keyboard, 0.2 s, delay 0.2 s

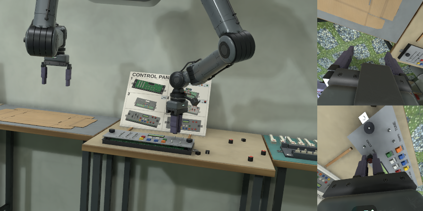R 97 332 1431, 0 100 0, -55 0 -83, 18. L -432 186 1533, 0 100 0, 100 0 -7, 94. Base. Camera 401, 1 16 99, 100 -8 0

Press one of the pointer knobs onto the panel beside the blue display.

R> f3 x18
